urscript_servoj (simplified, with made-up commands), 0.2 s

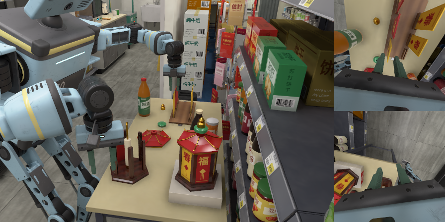R joints 105 61 -75 108 -90 99 100, 468 -332 241, 0 0 -100, -80 -60 0, 39. L joints 104 81 -88 111 86 -84 -50, 420 448 166, 2 0 -100, 98 17 2, 25. Torso joints 442. Base. Camera 810 -840 701, -28 85 -44, 95 32 2
right: servoj([1.8411, 1.0728, -1.3047, 1.8890, -1.5778, 1.7364, 1.7376])
right: rq_move(164)
left: servoj([1.8228, 1.4087, -1.5321, 1.9331, 1.5005, -1.4636, -0.8679])
left: rq_move(197)
set_torso([0.442])
set_base([0.000, 0.000, 0.0000])

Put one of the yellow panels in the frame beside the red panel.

left: servoj([1.8031, 1.4022, -1.5400, 1.9270, 1.4874, -1.4399, -0.8658])
